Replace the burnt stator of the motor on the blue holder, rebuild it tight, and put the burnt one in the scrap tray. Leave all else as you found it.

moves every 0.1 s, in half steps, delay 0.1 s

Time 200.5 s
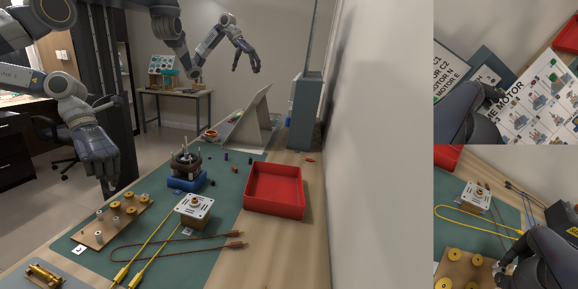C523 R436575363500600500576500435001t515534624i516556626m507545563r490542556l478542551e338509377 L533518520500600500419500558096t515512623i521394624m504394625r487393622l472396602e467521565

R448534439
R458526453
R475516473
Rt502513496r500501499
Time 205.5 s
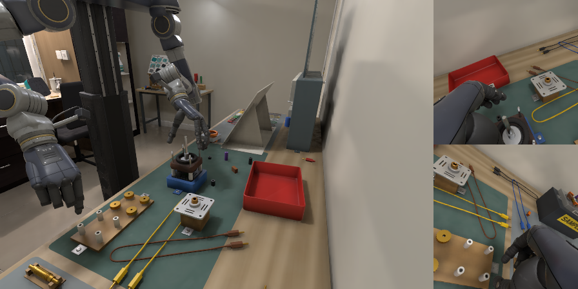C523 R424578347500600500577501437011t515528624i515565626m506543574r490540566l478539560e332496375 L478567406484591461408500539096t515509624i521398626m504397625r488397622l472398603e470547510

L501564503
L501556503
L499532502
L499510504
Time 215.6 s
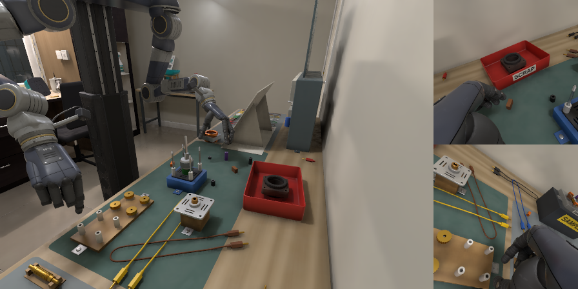C523 R424578347500600500577501437011t515528624i515565626m506543574r490540566l478539560e333496375 L497575443482591462410501543096t515509624i521398625m504398625r487397621l473399604e424546518

L453502594499510502500
L465500600500508500500
L483498604500508500500e453466508
L498498604502506501500
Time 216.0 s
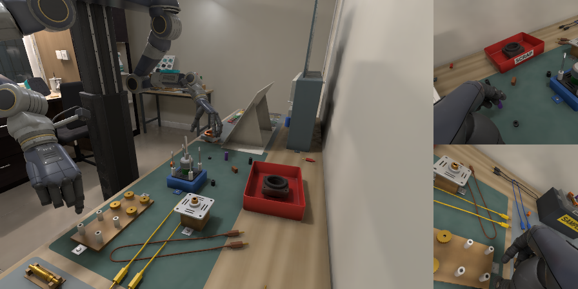C523 R424578347500600500577501437011t515528624i515565626m506543574r490540566l478539560e333496375 L488575463480591463413501549096t515509624i521398625m504398625r487397621l473399604e406536524

L510496604502506501500
L521496604499508502500
L528496602499508502500
L529494600500506500500
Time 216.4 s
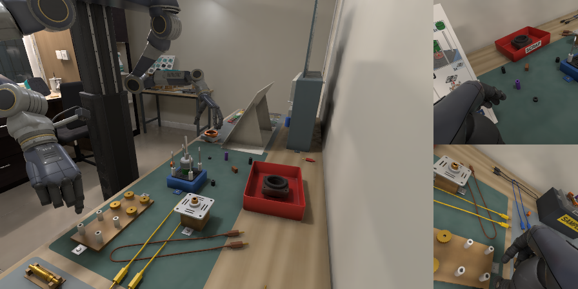C523 R424578347500600500577501437011t515528624i515565626m506543574r490540566l478539560e333496375 L491574486478591464415501553096t515509624i521398625m504398625r487397621l473399604e404535523

L524494588500506500500
L519496571499506502500
L512498542
L505500516
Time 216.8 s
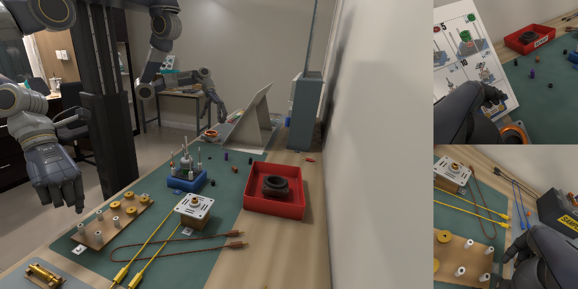C523 R424578348500600500577501437011t515528624i515565626m506543574r490540566l478539560e333496375 L495572503477590464417501557096t515509624i521398625m504398625r487397621l473399604e414542519

L501502504502500501500
hold
hold
hold
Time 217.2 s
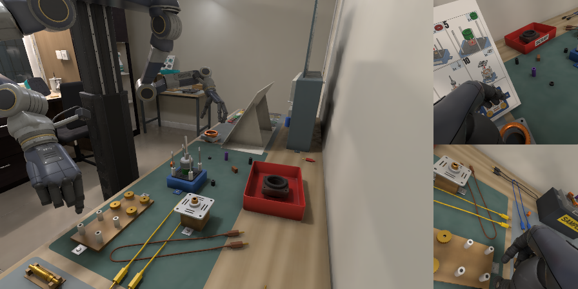C523 R424578347500600500577501437011t515528624i515565626m506543574r490540566l478539560e333496375 L495573504476591465418500557096t515509624i521398625m504398625r487397621l473399604e416543519

hold
L500502500
hold
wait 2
L501524503
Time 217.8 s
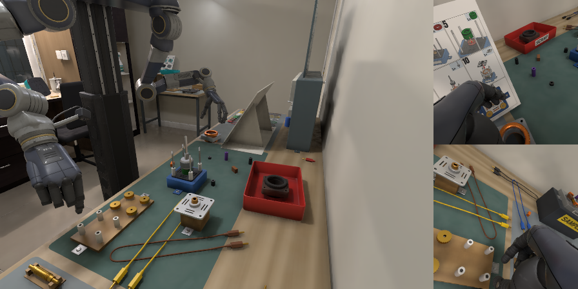C523 R424578347500600500577501437011t515528624i515565626m506543574r490540566l478539560e333496375 L495573503476591465418500557096t515509624i521398625m504398625r487397621l473399604e416542519

L501548503
L499560504
L499562504
L499554502
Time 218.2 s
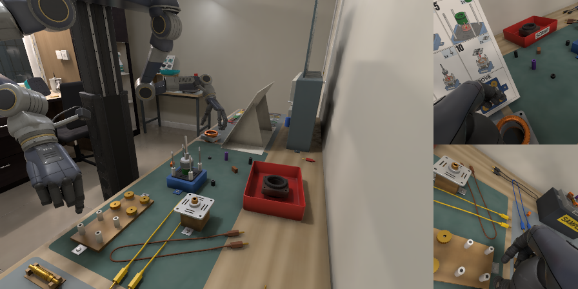C523 R424578348500600500577501437011t515528624i515565626m506543574r490540566l478539560e333496375 L495583504476590465418500557096t515509624i521398625m504398625r487397621l473399604e415542519

L499542502
L499536502
L499530502
L501518503
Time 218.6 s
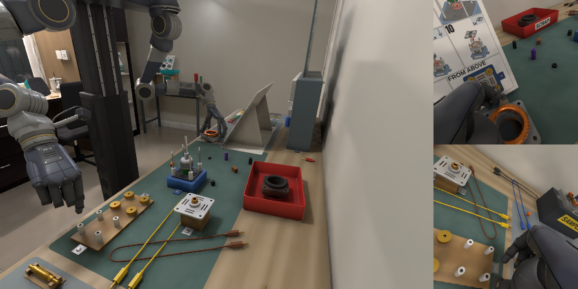C523 R424578347500600500577501437011t515528624i515565626m506543574r490540566l478539560e333496375 L495593504476590465418500557096t515509624i521398625m504398625r487397621l473399604e414542520

hold
L499500502
hold
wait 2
Lt500491500i500508500m500508500r500509500l500507503
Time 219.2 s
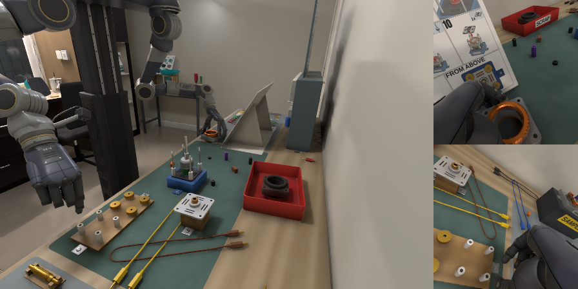C523 R424578347500600500577501437011t515528624i515565626m506543574r490540566l478539560e333496375 L495594504476591465418500557096t515509624i521398625m504398625r487397621l473399604e415542519

Lt500487500i500512500m500512500r500513500l500510504
Lt500488500i500511500m500512500r500512500l500505502
Lt500496500i500501500m500502500r500505500l499500500
Lt501483501i500507501m500503500r500503500l499498500
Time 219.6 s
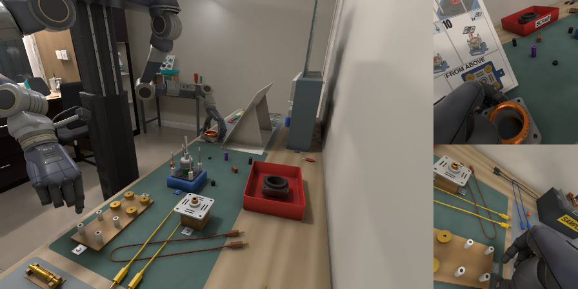C523 R424578347500600500577501437011t515528624i515565626m506543574r490540566l478539560e333496375 L495594504476591465418500557075t515498624i521408625m504408625r487408621l473411609e415542519

Lt502466497i500516500m501508499r500505500
Lt503456493i500522499m501512499r500507500
hold
Lt502456492i499524499m500514499l500502501
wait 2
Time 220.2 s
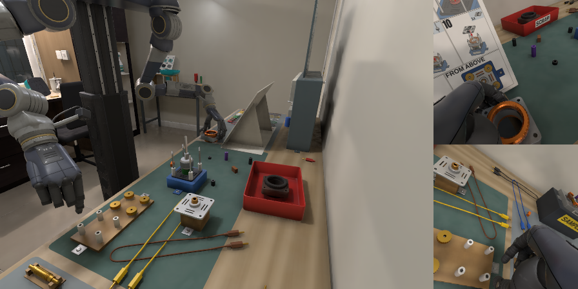C523 R424578348500600500577501437011t515528624i515565626m506543574r490540566l478539560e333496375 L495594504476591465418500557072t515495625i521409626m504408625r487408621l472410609e415542519

L500494500500500500500t502456491
L500468500
L501434498
L497412482t503458492r501508501
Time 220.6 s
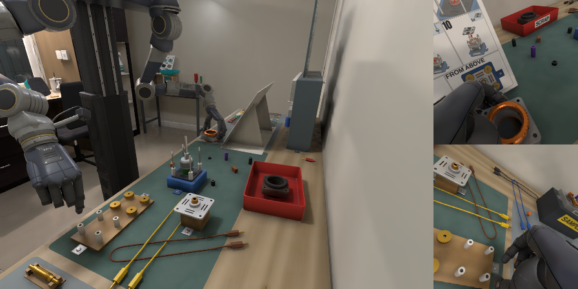C523 R425578348499600500577501437011t515528624i515565626m506543574r490540566l478539560e333496375 L495592503476591465418500557072t515495625i520409626m503408625r487408621l472411609e414542520

L494408460
L490428434500496500500t502459493i501523499r501507500
L488454412500492500500
L488468401498492499500t502460493i500522499m501513499r501506500
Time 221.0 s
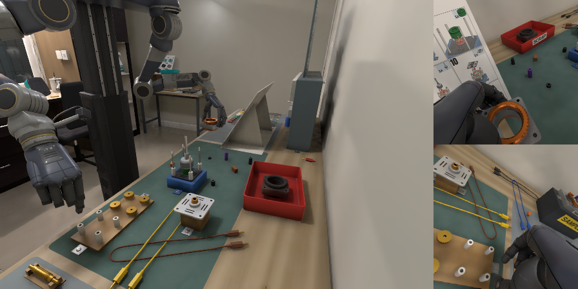C523 R425578348499600500577501437011t515528624i515565626m506543574r490540566l478539560e333496375 L495575495476591466417500556072t515495625i520409626m503408625r487408622l472411609e411540521

L488468400498492499500
L488470401498492499500
L487470403498494499500
L487468403498492499500
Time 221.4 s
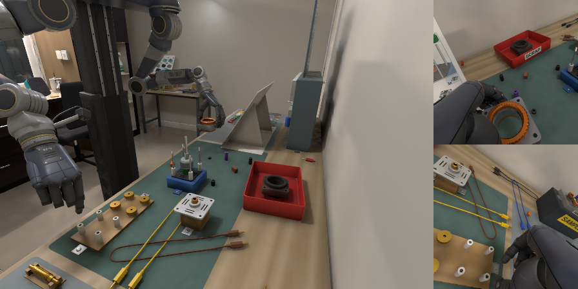C523 R425578347499600500577501437011t515528624i515565626m506543574r490540566l478539560e333496375 L492570473478591464414499551072t515495625i520409626m504408625r487408622l472411609e408537525

L487466403498492499500
L485464403498492499500
L483462404498492499500
L481458408498494499500
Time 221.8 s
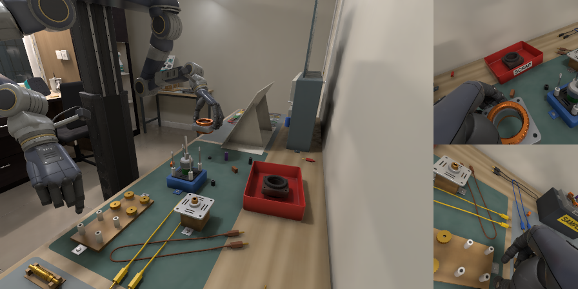C523 R425578347499600500577501437011t515528624i515565626m506543574r490540566l478539560e333496375 L490564451480591463411500546072t515495625i520409626m504408625r487408622l472411609e416541525

L481454410498494499500
L478452411498494499500
L477454415498494499500
L480458426497494501500
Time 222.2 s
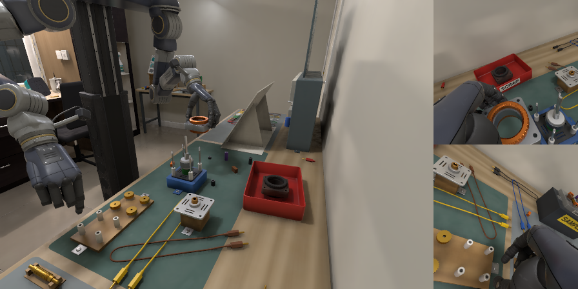C523 R425578347499600500577501437011t515528624i515565626m506543574r490540566l478539560e333496375 L486555430483591462409500542072t515495625i520409626m504408625r487408622l472411609e435549519

L484466444
L492478472500498500500
hold
hold
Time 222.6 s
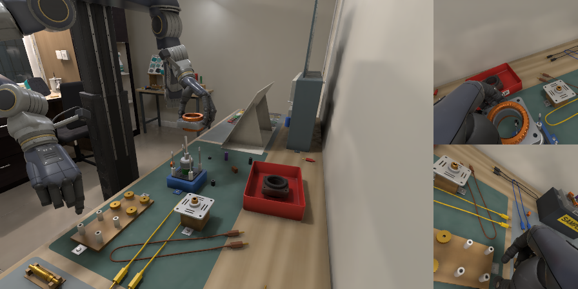C523 R425578347499600500577501437011t515528624i515565626m506543574r490540566l478539560e332496376 L483549417484591461408500539072t515495625i520409626m504408625r487408622l472411609e452550509

hold
hold
L499494502t501461493
L493496489
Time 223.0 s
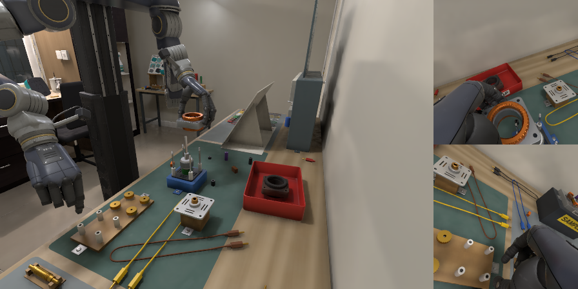C523 R424578347500600500577501437011t515528624i515565626m506543574r490540566l478539560e332496376 L483549417484591461408500539072t515495625i520409626m504408625r487408622l472411609e452550509

L481498467
L477504455
R499498502 L480516458t503461494i500521499
L487530475t503462494
